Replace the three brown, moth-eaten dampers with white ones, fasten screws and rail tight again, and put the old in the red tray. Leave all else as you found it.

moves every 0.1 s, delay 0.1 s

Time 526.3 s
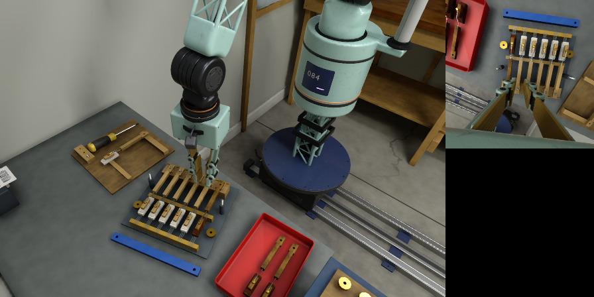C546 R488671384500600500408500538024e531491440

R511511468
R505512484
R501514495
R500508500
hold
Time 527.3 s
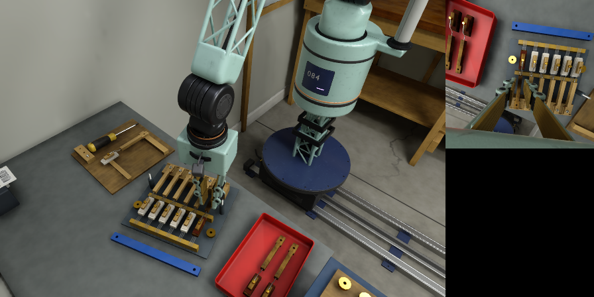C546 R491677373500600500408500538024e534499431

R500508500499499500500
R500510500
R500508500
R500505500
hold
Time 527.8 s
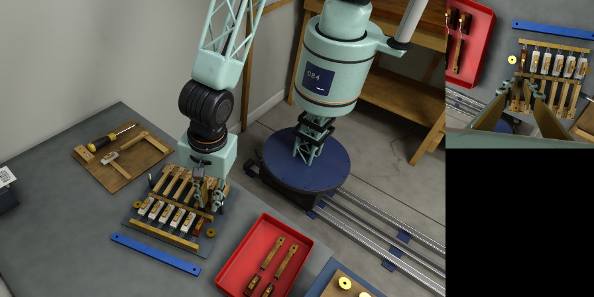C546 R491681373500600499407500537024e533501430

hold
hold
R500500500500500500476
hold
hold
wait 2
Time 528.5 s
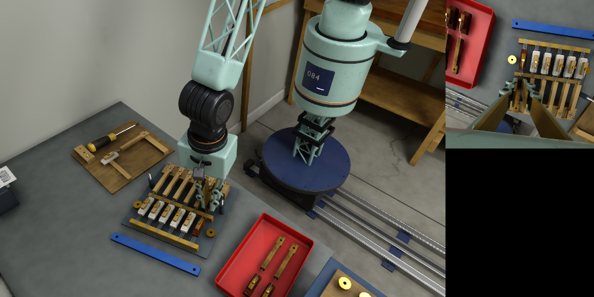C546 R491681373500600499407500537011e533501430

hold
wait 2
R500491500
R500481499
R503471497501502500500
R507468491501504500500
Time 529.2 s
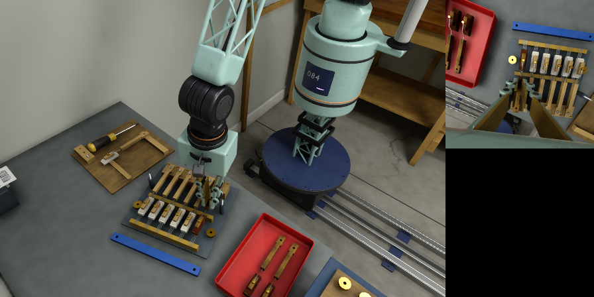C546 R492677373500600499407500537010e534498431

R520474478501505499500
R532486465500506499500
R538497457500506500500
R540499456500506500500
R539502455499506500500
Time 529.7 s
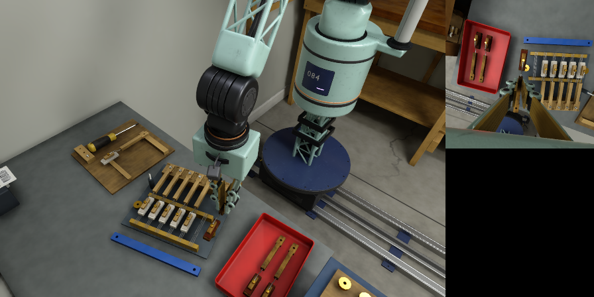C546 R504666359500600500411500546010e545494427

R537507459499506499500
R527520470498506499500
R516531482498506499500
R507530492
R501521499498501500500
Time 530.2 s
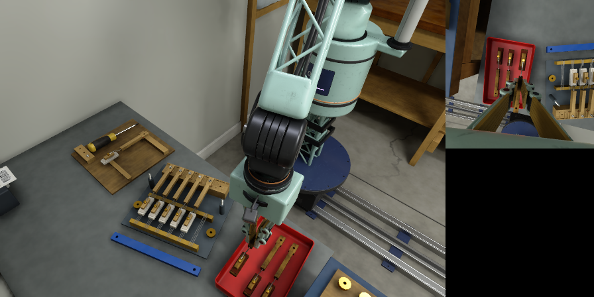C546 R521674340500600501418499557010e556504414

R499510501498501500500
hold
hold
hold
R500507501
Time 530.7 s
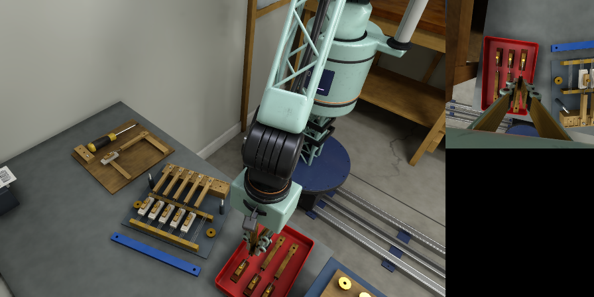C546 R522679340500600499419500558010e555507412

R500513501501499500500
R499517500
R500516500
R500513500
R500509500
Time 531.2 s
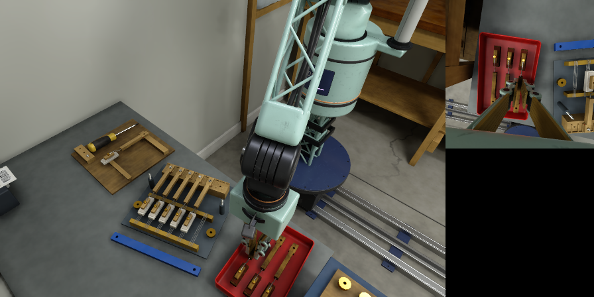C546 R521686340500600501418500557010e554512410

R500505500
hold
hold
hold
R500501500500500500514
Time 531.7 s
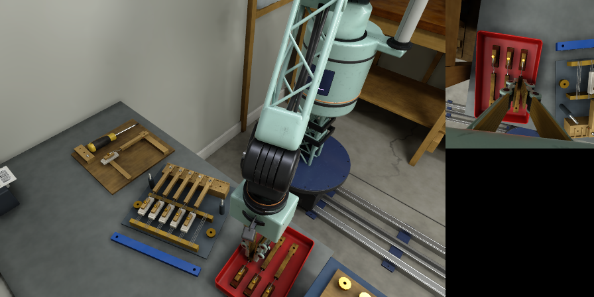C546 R521688340500600500418500557010e553514409

hold
hold
hold
hold
hold
hold
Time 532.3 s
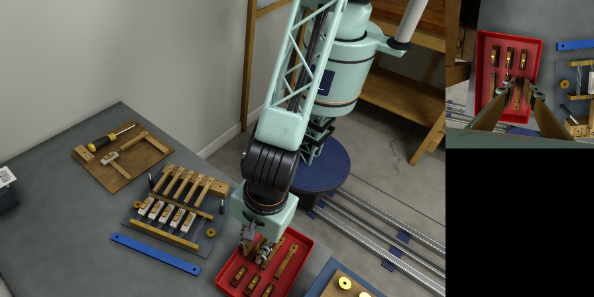C546 R521689340500600500418500557025e553514409

hold
R500491500
R500481501
R500472501
R497469502
R487468512500501499500
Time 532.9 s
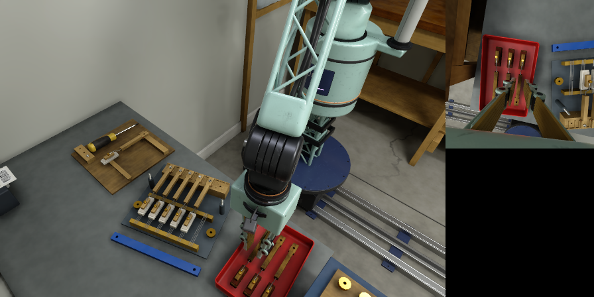C546 R521680340500600500418500557025e555508412

R474472523
R464484533501502499500
R459496537
R457501539501501500500
R457500540
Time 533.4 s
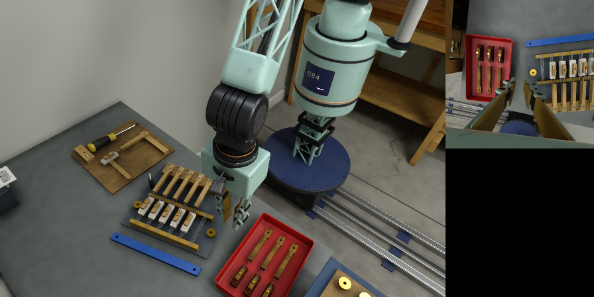C546 R504670356501600500419501559025e546498423

R457499539501501501500
R457500540501502501500
R457500539
R457500539501501501500
R458501539
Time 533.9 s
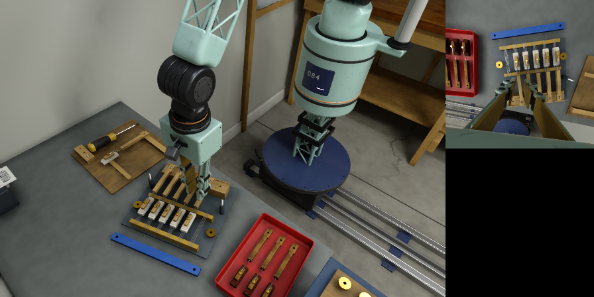C546 R480670377501600499421501561025e530496436

R458500540501501501503
R457500539501502501500
R457501539
R457501539501501501500
R458500539501502501500
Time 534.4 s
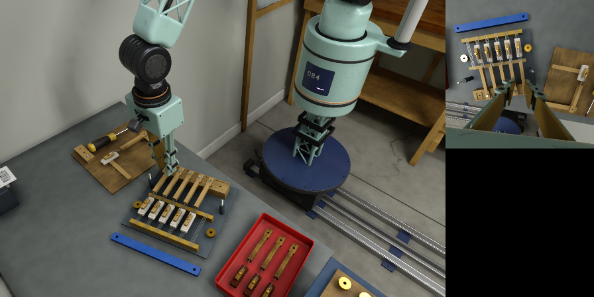C546 R456670399501600499422501563028e515496450

R458500539
R457500539501501501500
R457500539501501501500
R458500539501501501500
R458502539501501502500
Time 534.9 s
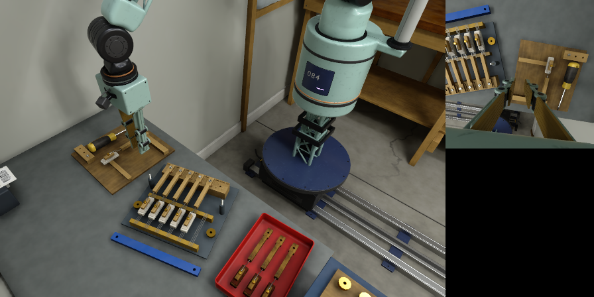C546 R433670421502600499424502564028e501500464

R460506537501502502500
R471516527
R483525515501501501500
R493525505
R499517501
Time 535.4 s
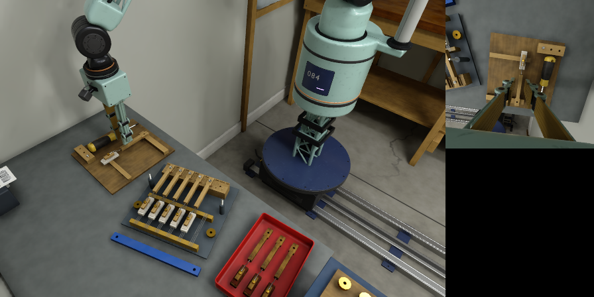C546 R416678435502600500425502566028e489508474

R501508500
hold
hold
hold
R501504499500500501496
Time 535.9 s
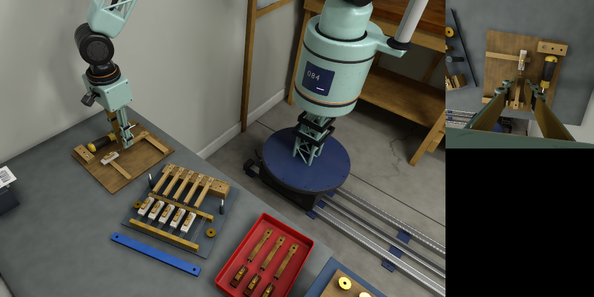C546 R416681435500600500425500566028e488511473

R501508499
R501509500
R500508500
R500505500
hold
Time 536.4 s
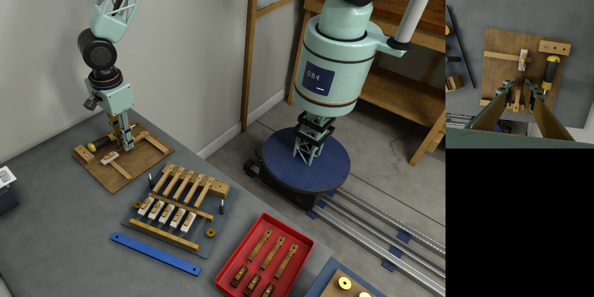C546 R417685435500600500425500566024e487513472

hold
hold
R500500500500501500477
hold
hold
hold
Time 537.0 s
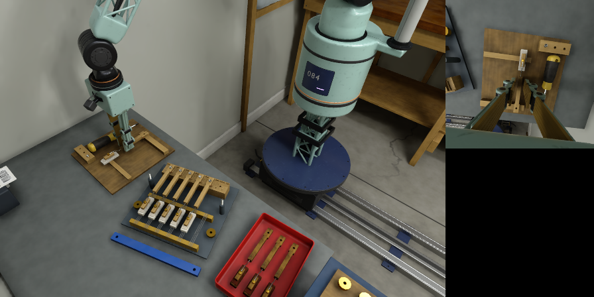C546 R417685435499600500426499567023e487513472

hold
hold
hold
hold
R500491500
R500481500500499500500
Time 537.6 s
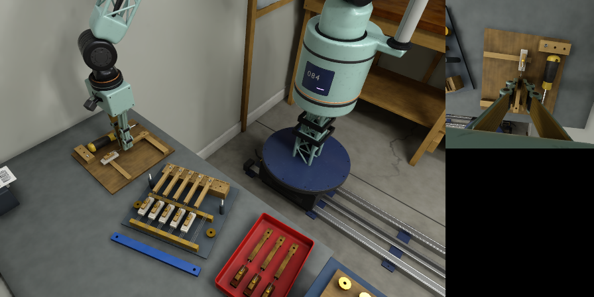C546 R417685435500600500426499567010e487513472

R501470500500498500500
R503466497500498500500
R515467487501497500500
R528473475502495501500
R538486466502494501500
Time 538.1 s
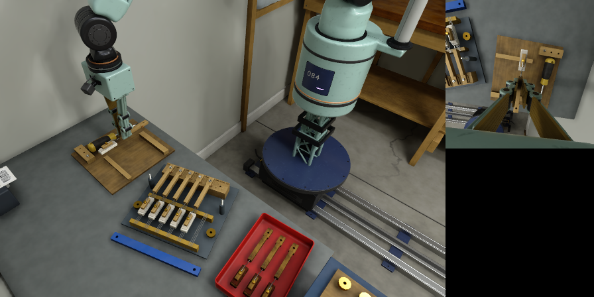C546 R421669431498600500423499563010e493502474

R543495463502495501500
R544501462501495500500
R545500462501495500500
R544500462500495500500
R544500462500495500500
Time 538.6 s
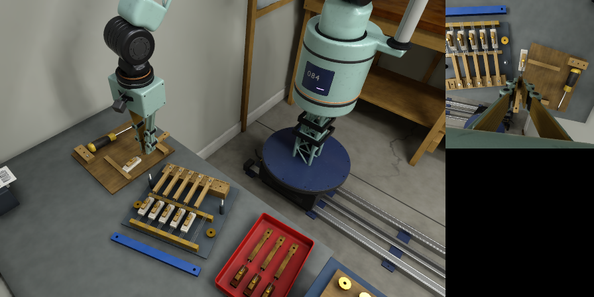C546 R443666413495600503417494556010e509494459

R544500463500495500500
R544500462500495500500
R544500462500496500500
R544501462500495500500
R544500462500495500500
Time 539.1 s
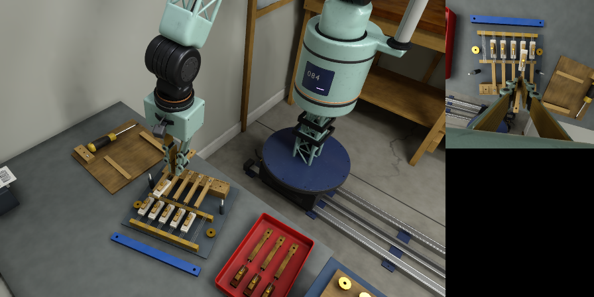C546 R470666390492600503412491547010e525491445

R543501463500495500500
R539508467500495500500
R532516473499495500500
R519521484499496500500
R507522494499498500500
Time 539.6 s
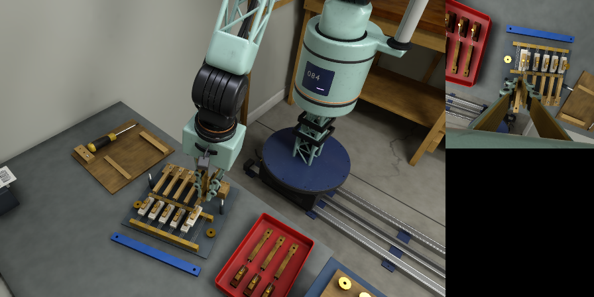C546 R491671373489599504408488538010e540493431

R500519499
R499515501
R500507501
R500502500
hold
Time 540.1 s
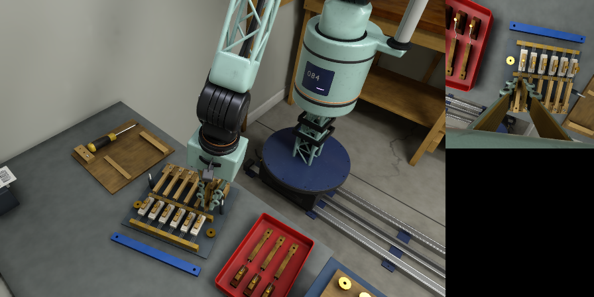C546 R491679372489599503408489538010e539499427

hold
R500500500
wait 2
R500502500
R500504501
R500504501
R500504500
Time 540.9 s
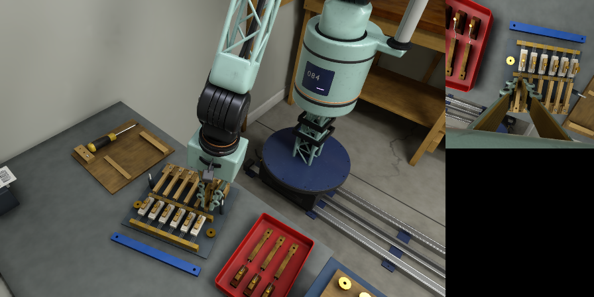C546 R491680372489599503408489538010e538499427

hold
R501502500
R502501499
R503501499
hold
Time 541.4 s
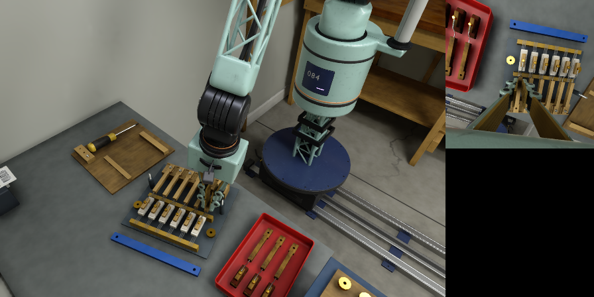C546 R492680372489599503408489537010e538500426

R502501500
R501501500499500497500
R500501501498500494500
R498502502497501493500
R498501502496501495500
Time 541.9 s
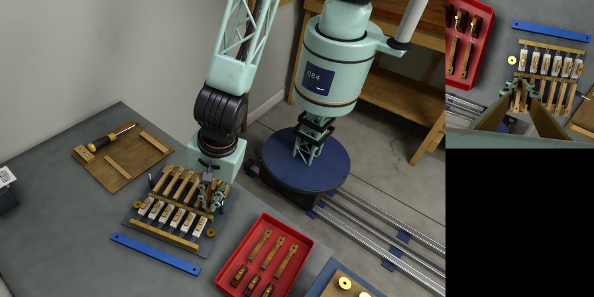C546 R492681372494600503407493537010e536501427

R499500502498500497500
R500500502499500499500
hold
hold
R500501501501500500513
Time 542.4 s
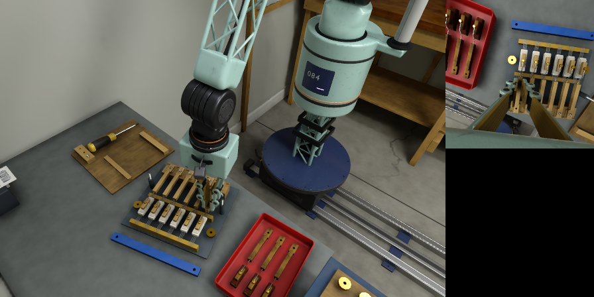C546 R492681373499600499407499538010e533501430

hold
hold
hold
hold
hold
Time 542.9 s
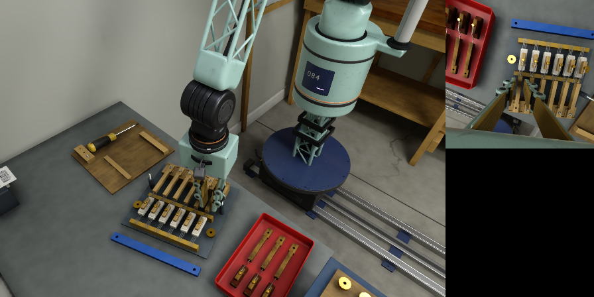C546 R491681373499600499407499538024e533501430

hold
hold
R500490500
R499481501
R490474505500502500500
R478475510500503499500
